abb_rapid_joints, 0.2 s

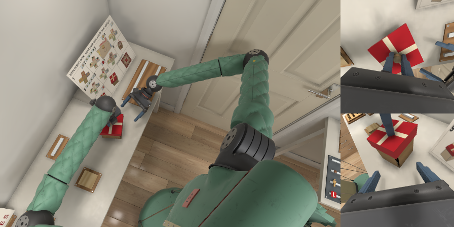R joints 9 71 -43 110 117 -34 -77, 577 -346 871, 26 78 -58, 95 -31 0, 100. L joints 61 6 -88 94 61 -90 69, 616 -236 913, 0 0 -100, -30 -95 0, 20. Torso joints 849. Base. Camera 270 60 2076, 9 -39 -92, -87 -48 12
T_ROB_R: MoveAbsJ [9.4,70.7,-43.4,110.4,117.2,-33.7,-77.3], vmax, fine, tool0;
T_ROB_R: g_MoveTo 99.5;
T_ROB_L: MoveAbsJ [61.2,6.4,-87.8,93.7,60.9,-90.2,69.1], vmax, fine, tool0;
T_ROB_L: g_MoveTo 20.3;
Set_torso [849.1];
Set_base [0.0,0.0,0.0];

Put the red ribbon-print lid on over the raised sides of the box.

T_ROB_L: MoveAbsJ [61.2,6.4,-87.8,93.8,60.9,-90.2,69.2], vmax, fine, tool0;
T_ROB_L: g_MoveTo 13.6;
Set_base [0.0,0.1,0.0];
